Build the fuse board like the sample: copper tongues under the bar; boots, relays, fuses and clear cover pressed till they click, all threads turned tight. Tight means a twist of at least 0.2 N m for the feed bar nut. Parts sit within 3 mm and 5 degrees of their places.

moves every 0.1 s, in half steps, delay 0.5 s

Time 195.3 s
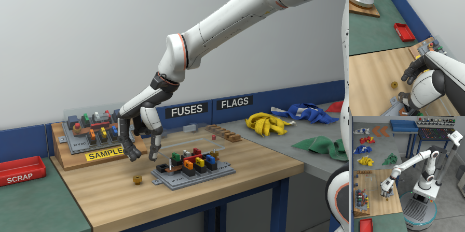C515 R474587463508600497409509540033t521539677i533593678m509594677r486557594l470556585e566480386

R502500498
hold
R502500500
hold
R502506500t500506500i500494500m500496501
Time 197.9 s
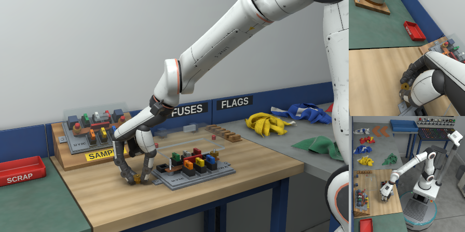C515 R472597462506600497407507537015t521547676i534583678m509586678r486558583l470557575e563481391

R555482516
R529506508
R510516502
R502510500
hold
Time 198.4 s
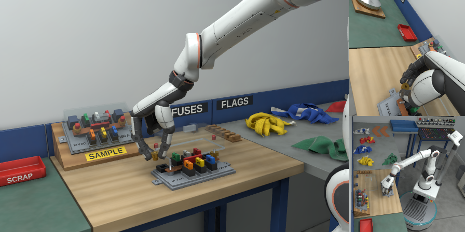C515 R486582466505600497407506537015t521548676i534582678m509586678r486560580l469559572e572479382

hold
hold
R502504498498500502500
R503510495499500506500
R501514496
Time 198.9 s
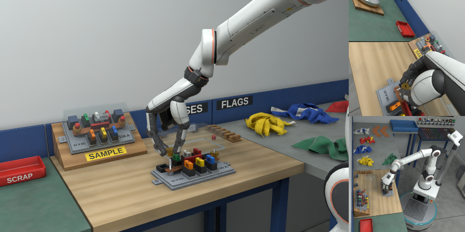C515 R494581468506600497408507538015t521548676i534583678m508586678r485561579l469560572e574479380

R502512498
R500514500
R500512500
hold
hold
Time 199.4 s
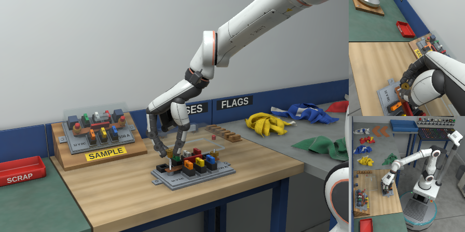C515 R494583468504600496408506538015t521548676i534583678m508586678r485561579l469560572e574479380

hold
R502508500
R502516500
R500520500
R500518498500502500500
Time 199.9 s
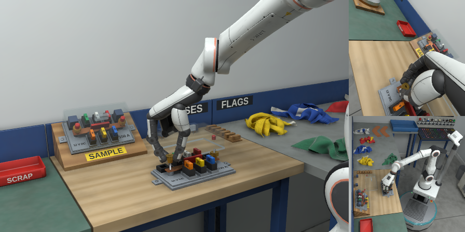C515 R494586467504600496408505538015t521548676i534583678m508586678r485561579l469560572e573479381

R500512498500512500500
R500502500500522502500
R500500500500530500500
R500500500500534498500
R500500500502536500500
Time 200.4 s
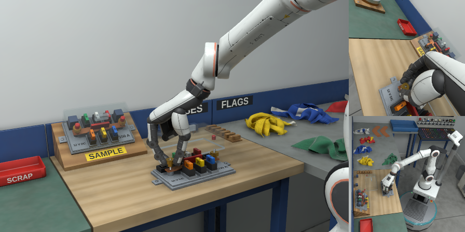C515 R494589467504600496408505538015t521548677i534583678m508586678r485561579l469560572e573479382

R500500500502536500500
R500500500500534500500
R500500500500530500500t500512497
R500498500502520500500
hold
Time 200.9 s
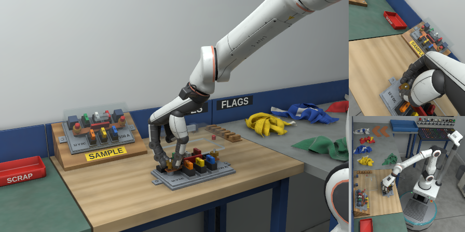C515 R494590467503600494420506560015t521548677i534582678m508585678r485561579l469560572e574479379

hold
R500500500
Rt501510497i499495498m500496498
Rt501503499i500499499m500499499
Rt500499500i500501500m500501500
